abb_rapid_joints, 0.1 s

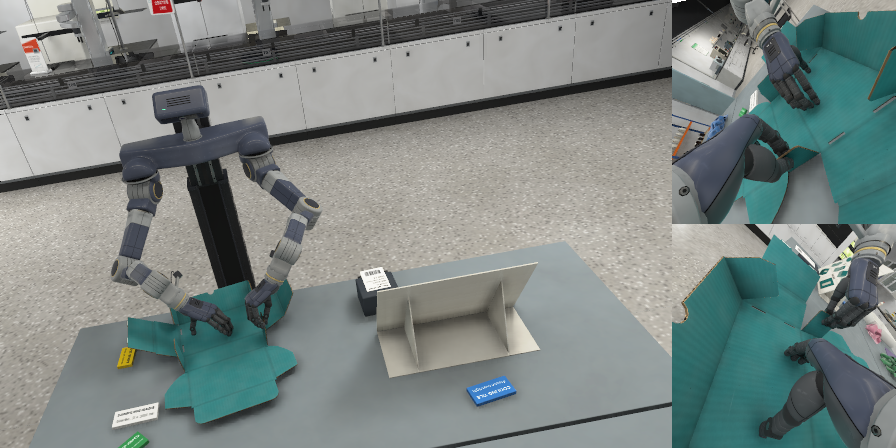R joints 22 54 -51 66 70 -76 -51, 568 -62 814, 3 3 -100, 26 97 4, 96, tips 16 -14 121, 21 106 124, 4 106 125, -12 107 121, -28 104 102. L joints 20 72 -60 43 90 -72 -75, 654 101 866, 20 -4 -98, -10 99 -6, 0, tips 15 -40 124, 20 -51 124, 8 -52 125, -13 -52 122, -28 -50 110. Torso joints 504. Base. Camera 2021 159 1932, -86 13 -50, 23 96 -14
T_ROB_R: MoveAbsJ [22.3,53.7,-51.5,65.7,69.5,-76.3,-51.3], vmax, fine, tool0;
T_ROB_R: g_MoveTo 96.0;
T_ROB_R: Set_thumb [15.6,-14.2,121.3];
T_ROB_R: Set_index [21.3,106.1,123.9];
T_ROB_R: Set_middle [3.9,106.4,125.2];
T_ROB_R: Set_ring [-12.4,106.6,121.3];
T_ROB_R: Set_little [-28.2,104.3,102.2];
T_ROB_L: MoveAbsJ [20.2,71.8,-59.7,43.5,90.2,-72.2,-74.8], vmax, fine, tool0;
T_ROB_L: g_MoveTo 0.0;
T_ROB_L: Set_thumb [15.0,-39.7,124.4];
T_ROB_L: Set_index [19.9,-51.3,124.3];
T_ROB_L: Set_middle [7.8,-51.8,125.2];
T_ROB_L: Set_ring [-13.3,-51.6,121.6];
T_ROB_L: Set_little [-28.0,-50.3,109.6];
Set_torso [503.9];
Set_base [0.0,0.0,0.0];

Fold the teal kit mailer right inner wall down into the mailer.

T_ROB_R: MoveAbsJ [21.5,52.4,-52.5,62.6,68.3,-75.0,-52.1], vmax, fine, tool0;
T_ROB_R: g_MoveTo 90.7;
T_ROB_R: Set_thumb [18.3,-8.3,122.5];
T_ROB_R: Set_index [21.7,106.3,124.2];
T_ROB_R: Set_middle [0.2,102.5,128.2];
T_ROB_R: Set_ring [-12.7,106.0,122.0];
T_ROB_R: Set_little [-28.0,103.8,102.4];
T_ROB_L: MoveAbsJ [21.8,71.1,-60.4,47.9,88.9,-71.7,-71.7], vmax, fine, tool0;
T_ROB_L: Set_thumb [21.2,-80.7,100.3];
T_ROB_L: Set_index [19.6,-32.1,113.8];
T_ROB_L: Set_middle [5.2,-39.4,117.8];
T_ROB_L: Set_ring [-11.8,-44.3,118.3];
T_ROB_L: Set_little [-27.9,-50.2,109.6];
Set_torso [502.1];
